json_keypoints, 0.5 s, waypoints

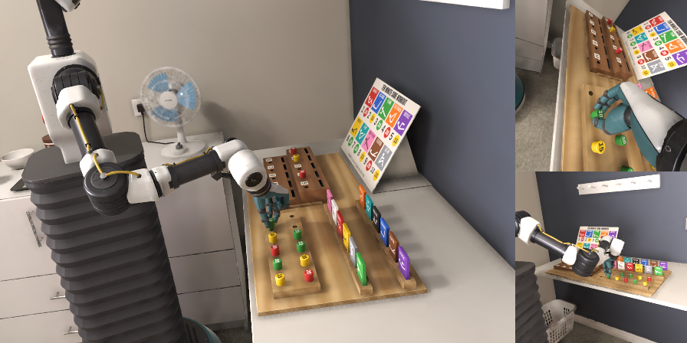R 422 -434 964, 0 0 -100, 71 71 0, 14, tips 15 33 125, 24 61 125, 6 63 126, -10 40 65, -21 39 59. Base. Camera 122 -1472 1574, 24 89 -39, 94 -31 -12
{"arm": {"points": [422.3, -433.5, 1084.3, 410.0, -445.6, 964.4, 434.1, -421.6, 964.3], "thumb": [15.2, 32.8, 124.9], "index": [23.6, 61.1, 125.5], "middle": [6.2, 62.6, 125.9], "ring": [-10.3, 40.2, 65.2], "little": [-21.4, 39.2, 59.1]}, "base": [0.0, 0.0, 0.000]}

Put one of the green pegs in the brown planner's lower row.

{"arm": {"points": [420.6, -432.6, 1118.6, 414.2, -439.9, 998.6, 428.3, -425.7, 998.6], "thumb": [16.2, 42.6, 122.2], "index": [22.7, 56.8, 123.6], "middle": [6.2, 56.1, 123.6], "ring": [-10.2, 40.2, 59.5], "little": [-21.0, 39.6, 54.2]}, "base": [0.0, 0.5, 0.000]}
